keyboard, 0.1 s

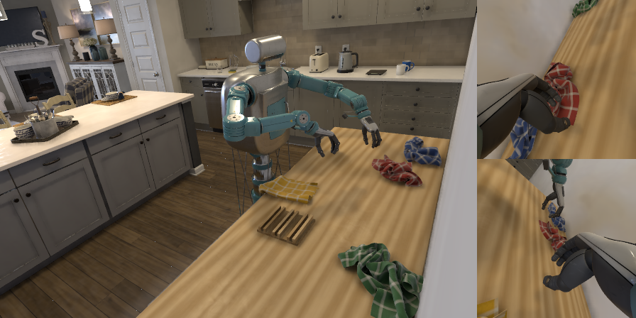R 338 597 1241, 16 98 -11, 95 -12 28, 34, tips 15 23 124, 21 72 125, 4 71 125. L 606 664 1430, 7 100 -5, -33 7 94, 37, tips 15 -21 124, 21 -73 125, 4 -73 125. Base. Camera 1616, -5 43 90, 99 11 0

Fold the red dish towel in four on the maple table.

L> d6 f11 s5 q2 j1
